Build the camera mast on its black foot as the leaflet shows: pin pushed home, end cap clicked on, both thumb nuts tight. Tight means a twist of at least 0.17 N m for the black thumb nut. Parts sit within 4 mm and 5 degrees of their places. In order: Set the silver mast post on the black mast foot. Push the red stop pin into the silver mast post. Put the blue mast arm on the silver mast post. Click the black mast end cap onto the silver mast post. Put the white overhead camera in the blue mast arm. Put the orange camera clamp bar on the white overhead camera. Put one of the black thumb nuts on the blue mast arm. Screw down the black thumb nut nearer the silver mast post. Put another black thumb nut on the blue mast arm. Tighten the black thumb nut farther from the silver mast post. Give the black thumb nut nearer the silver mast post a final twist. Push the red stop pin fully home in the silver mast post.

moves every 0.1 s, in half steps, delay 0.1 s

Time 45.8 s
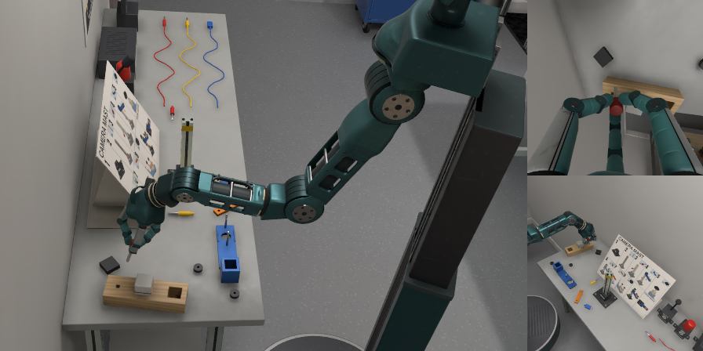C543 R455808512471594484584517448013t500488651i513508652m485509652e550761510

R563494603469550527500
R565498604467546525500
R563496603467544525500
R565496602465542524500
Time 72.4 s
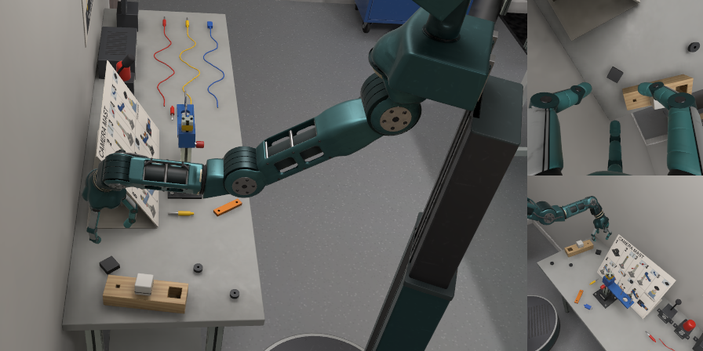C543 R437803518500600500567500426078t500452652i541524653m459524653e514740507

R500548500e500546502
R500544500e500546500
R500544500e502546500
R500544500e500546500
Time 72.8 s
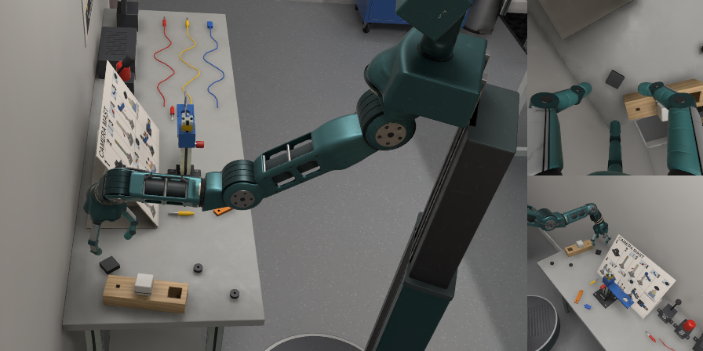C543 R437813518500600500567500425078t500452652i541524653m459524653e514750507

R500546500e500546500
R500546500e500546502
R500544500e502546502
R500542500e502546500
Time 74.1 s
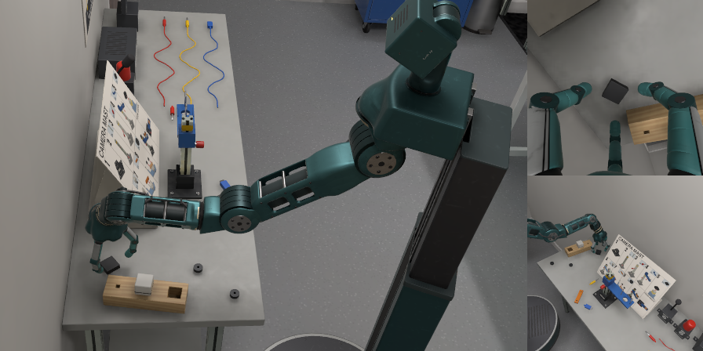C543 R437830518500600500567500425078t500452652i541524653m459524653e514769507

R502534498t500505500
R502538500t500505500i495497500m505497500
R500528500t500505500i495497500m505497500
R500518500t500505500i495497500m505497500
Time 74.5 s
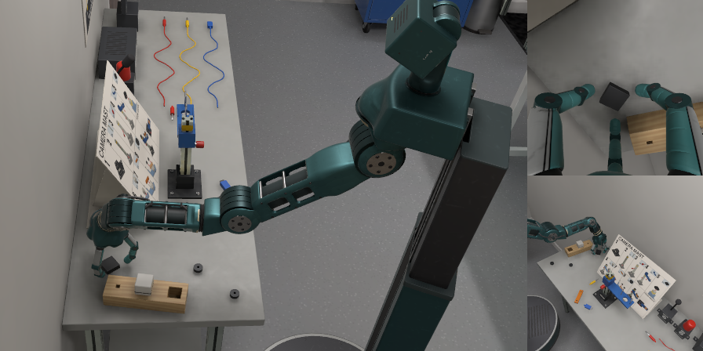C543 R437836517500600499567500426068t500458652i537521653m463521653e514770507

R498508500t500505500i495497500m505497500
R500504500t500505500i495497500m505497500
Rt500505500i495497500m505497500
Rt500505500i495497500m505497500
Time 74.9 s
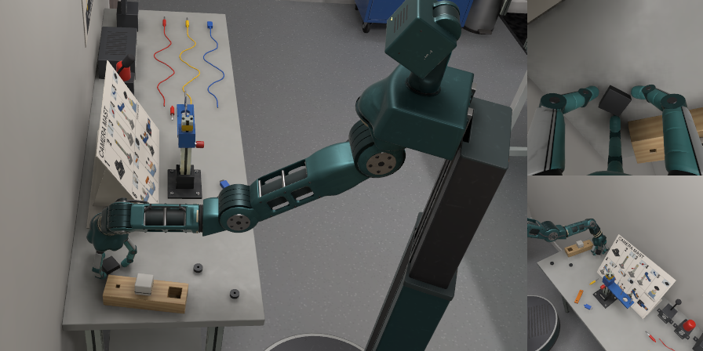C543 R437838517500600499567500425055t500464652i531518653m469518653e514769507

Rt500505500i495497500m505497500
Rt500505500i495497500m505497500
Rt500505500i495497500m505497500
Rt500505500i499500499m500500499
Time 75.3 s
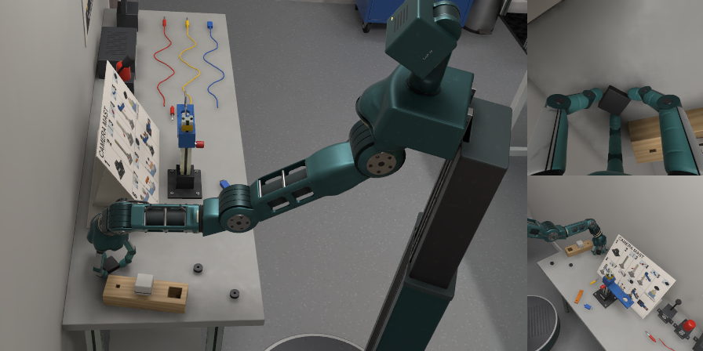C543 R437838517500600499567500425043t500470652i526515653m474515653e514769507

Rt500501500i497498499m503498499
Rt500507497i488493495m512493495
Rt500514494i479488490m522487490
Rt500519492i473485486m527485486
Rt500517492
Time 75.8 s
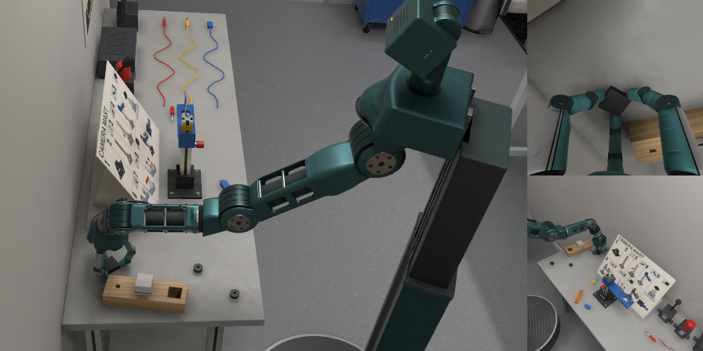C543 R437838517500600499567500425038t500474652i525514652m476514653e514769507

Rt500516493m526485486
Rt500515493
hold
Ri474486487m527486486
hold
Ri473486487m527486486
R500496500i473486487m527486486
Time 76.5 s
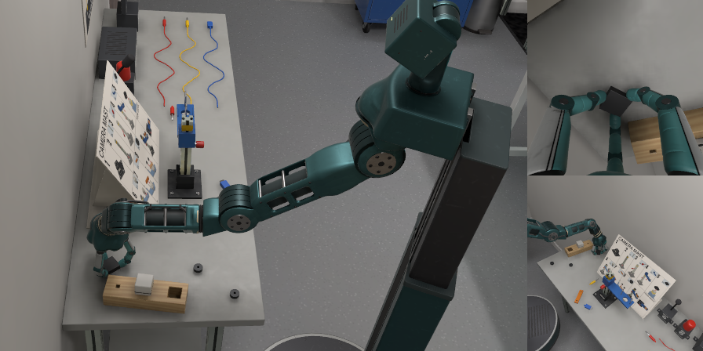C543 R437839517500600499567500426036t500476651i525514652m476514652e514769507

R500482500i473486486m527486485
R502466502i473487486m527486485
R507448507500504500500i473487486m527486485
R515434512500508500500i473487486m527487486
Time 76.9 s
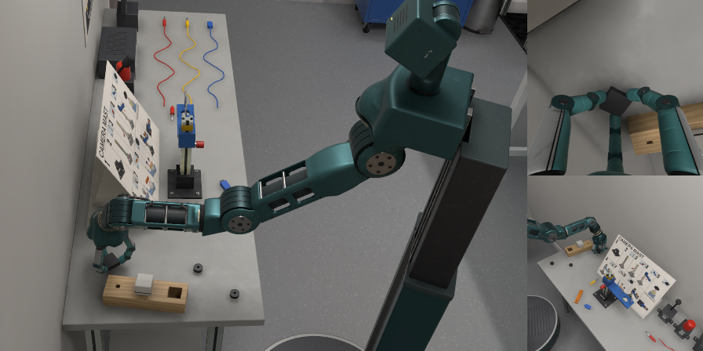C543 R437834518499600499567500425036t500476651i525514652m476514652e515770507

R524420523500512500500i473487486m527487486
R536412534500514498500i473487486m527487486
R545406545500516498500i473487486m527487486
R550406554500516498500i473487486m527487486
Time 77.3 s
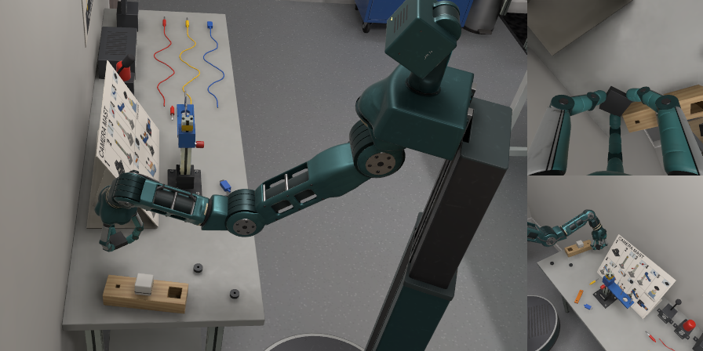C543 R443816523499600500560500420036t500476651i525514652m476514652e518774509

R551410564502516498500i473487486m527487486
R550416574502516498500i472488486m527488486
R545422583500516498500i472488486m528488486
R538426591500516498500i472488486m528488486
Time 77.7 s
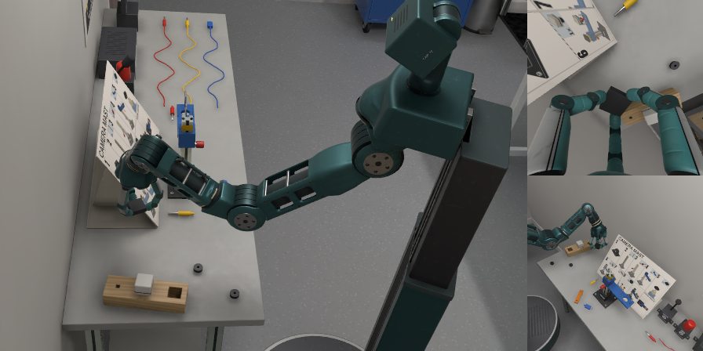C543 R453798537498600501550501413036t500476651i524514652m476514652e519776515

R534432598500516498500i472488486m528488486
R531438602500514498500i472488486m528488486
R529444606500514500500i472488486m528488486
R526446608502514500500i472488486m528488486
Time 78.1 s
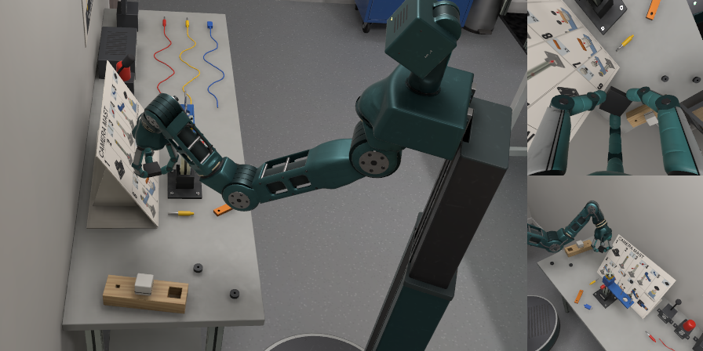C543 R460784557499600500540501408036t500476651i524514652m476514652e517771526

R528450608502516500500i472489486m528488486
R533454606502516500500i472489486m528489486
R537460603500518500500i472489486m528489486
R540468597500518500500t500514494i472489486m528489486
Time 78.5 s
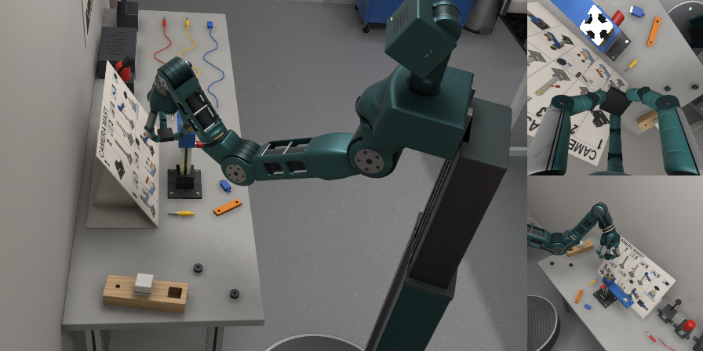C543 R467774580499600501530501404036t500476651i525514652m476514652e516763540

R541482583498518500500i471489486m529489486
R541494569498518500500i471489486m529489486
R537508552496518500500i471489486m529489486
R528516539496516500500i471489486m529489485
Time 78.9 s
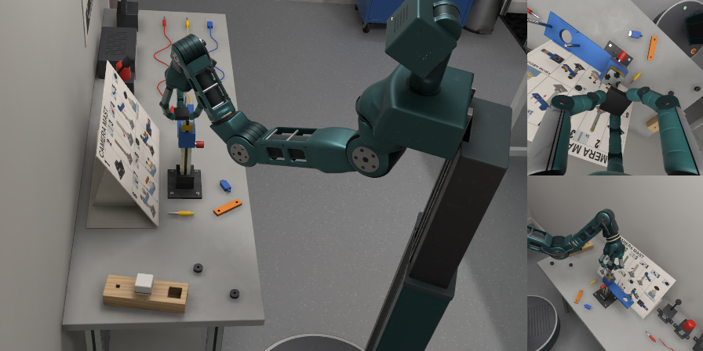C543 R475771597499600499516499401036t500476651i524514652m476514652e519758551

R516520520498510500500i471489485m529489485
R505518507i471489485m529489485
R502512500i471489485m529489485
Ri471489486m529489485
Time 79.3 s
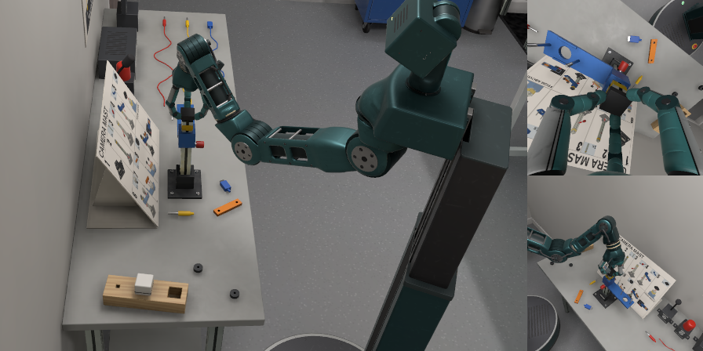C543 R478775600499600498510498401036t500476651i524514652m476514652e522759554

R500500500t500513494i471490486m529489485
Ri471490486m529489485
Ri471490486m529490485
Ri471490486m529490485
Ri471490486m529490486
Ri471490486m529490486
Ri471490486m529490486
R500502498i471490486m529490486
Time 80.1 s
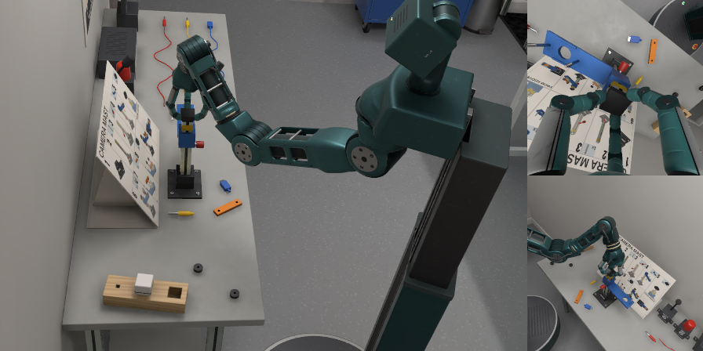C543 R478775600499600498511498401036t500476651i524514652m476514652e522759554

R498504496t500513495i471490486m529490486
R498506496i471490486m529490486
R500508498i471490486m529490486
R500510500i471490486m529490486
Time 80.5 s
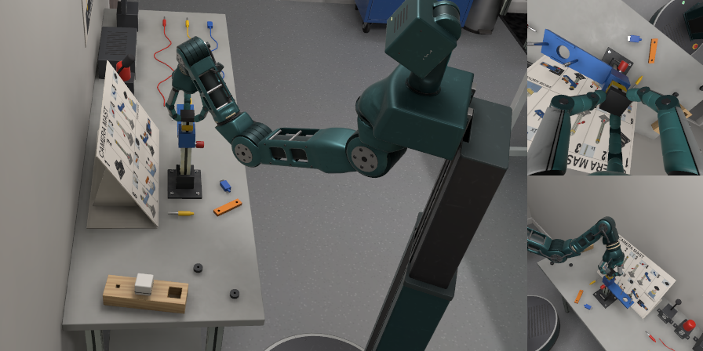C543 R478776600499600498510498401037t500476651i524514652m476514652e522760554

R500512500i471491486m529490486
R500512500498500500500i471491486m529490485
R500512500i471491486m529491486
R500512500t500512495i471491486m529491486
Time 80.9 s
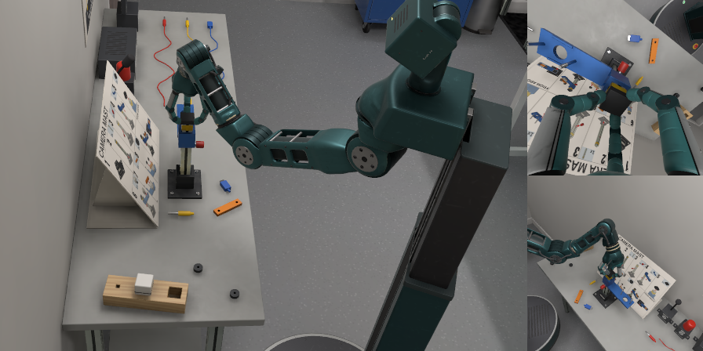C543 R478778600499600497511497401036t500476651i524514652m476514652e522761553

R500514498i471491486m529491486
R500516500i471491487m529491486
Ri471491487m529491486
Ri471491487m529491486
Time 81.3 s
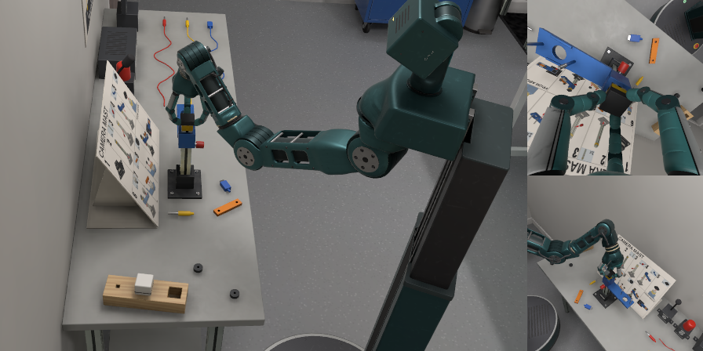C543 R478779600498600497511498401036t500476651i524514652m476514652e523762553

Ri471491487m529491486
Ri471491486m529491486
Ri471491486m529491486
Ri471491486m529491486
Ri471492487m529491486
Rt500511495i473490487m527490486
R500508500t500505498i486496495m514496495
R500502500500500500500t500499500i499500500m500500501
R500500502i501500500m499500500
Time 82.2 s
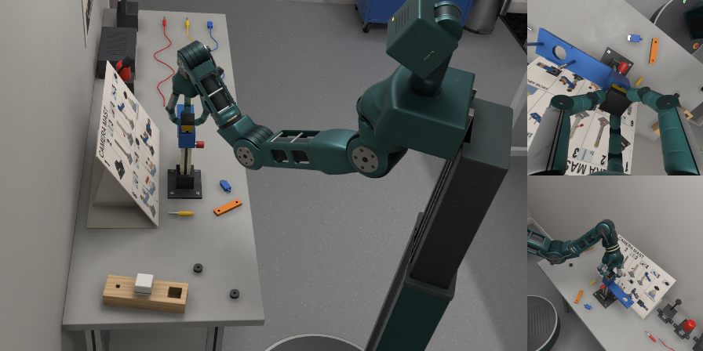C543 R478779600499600497511497401037t500476651i525514652m476514652e523762553

R500500502t500499500i501501500m499501500
R500500500t500498500i501501500m499501499
Rt500497500i502501500m498501500
Rt500492501i506503500m495503500
Rt500492501
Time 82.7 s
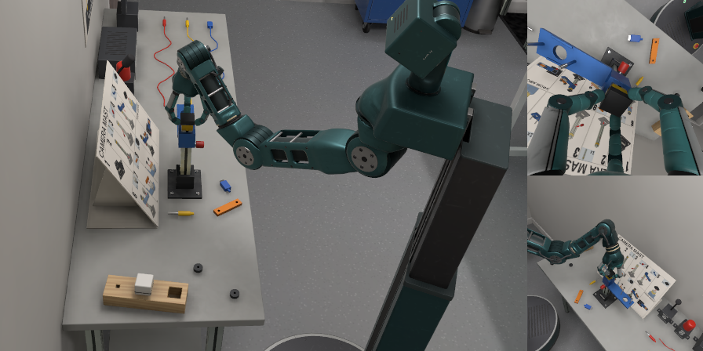C543 R478779600498600497511497401043t500473651i527516652m473515652e523762554

R500498500i503502500
hold
hold
R500500500t500499500
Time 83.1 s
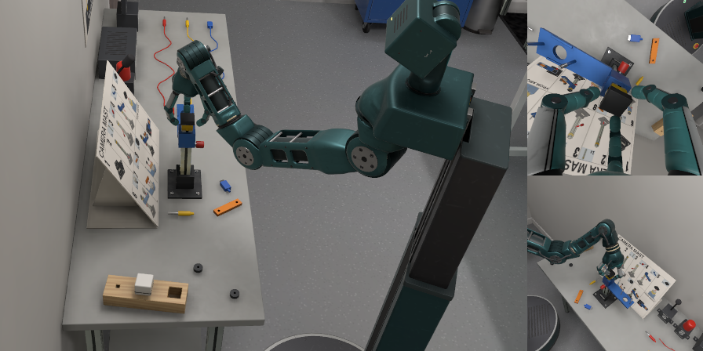C543 R478779600498600497511498401055t500465652i532518652m469518653e523762553

hold
R500490500t500493500i505503500m495503500
R500474500t500488500i509505500m490506500
R499462492504492502500t500488500i510506500
R499464476511480505500t500493500i507504500m493504500
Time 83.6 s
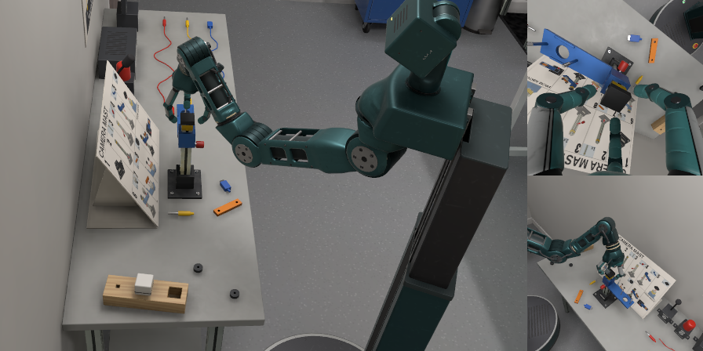C543 R478775600498600498511498401069t500456652i537521653m463521653e522760554

R494476445515468508500
R491492413519460508500
R494510391519458506500
R499528383515462506500
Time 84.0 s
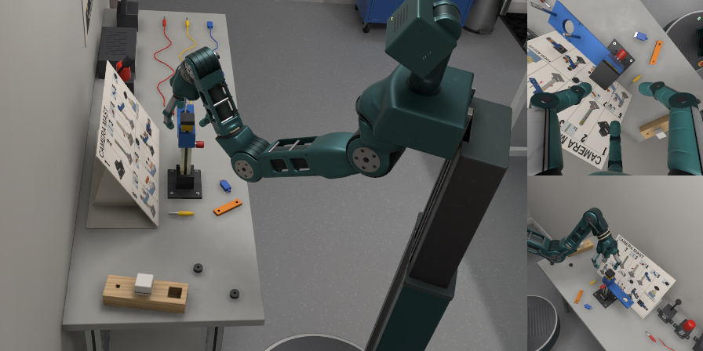C543 R477771587492599509534511407080t500452652i542524652m458524653e522766547

R505538382510466505500
R511544384506470503500
R515546385504472500500
R519546385502472500500
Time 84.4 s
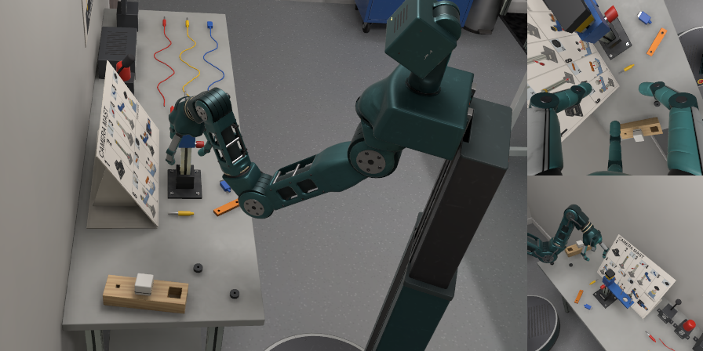C543 R478779562486598514555520419080t500452652i542524652m458524653e528781531

R523546386500474498500
R525544386500476498500
R527542386498476498500
R529540386498476498500
